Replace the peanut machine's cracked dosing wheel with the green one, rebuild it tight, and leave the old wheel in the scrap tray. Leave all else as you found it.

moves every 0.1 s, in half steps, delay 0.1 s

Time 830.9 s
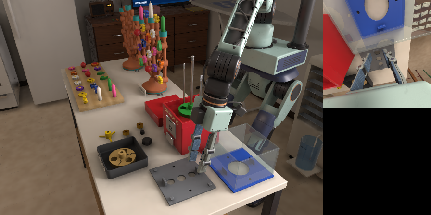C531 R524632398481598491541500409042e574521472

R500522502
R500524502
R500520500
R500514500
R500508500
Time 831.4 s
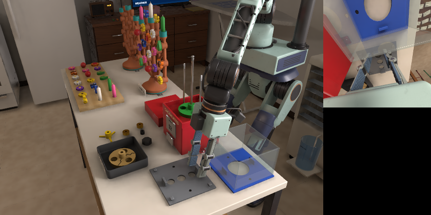C531 R524637398481598491541500409042e574524471

R500504500
hold
R500500500500500500469
hold
hold
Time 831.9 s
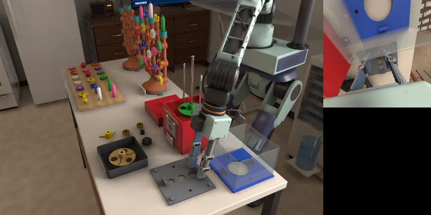C531 R524637398481598491541500409028e574524471

hold
hold
hold
hold
hold
R500492500
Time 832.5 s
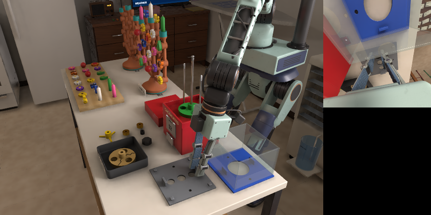C531 R524637398481598491541500409023e574524471

R500480500
R500462500
R500450500
R500434500
R500424500
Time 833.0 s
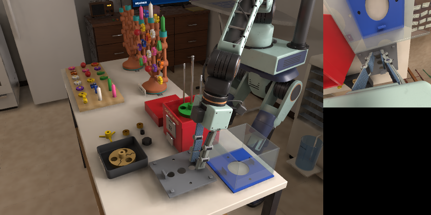C531 R524626398481598491541500409023e575518473

R500416500
R500410500
R501404506
R501400512
R504396520
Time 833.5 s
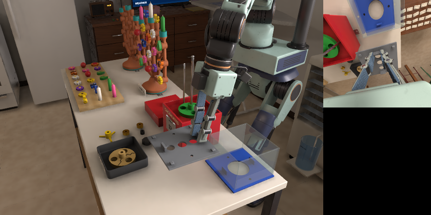C531 R524601399481598491541500409023e577506480

R505398526
R506398534
R509396539
R510400547
R510408555
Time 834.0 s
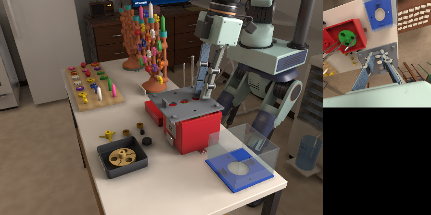C531 R526573409481598491541500409023e581491492

R511418561
R514426569
R517442575
R515460575
R515474577
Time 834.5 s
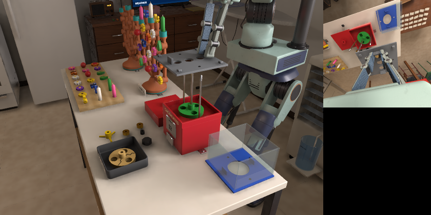C531 R530555428481598491541499409023e588478510

R515486575
R514498569
R511510559
R507522543
R505534530
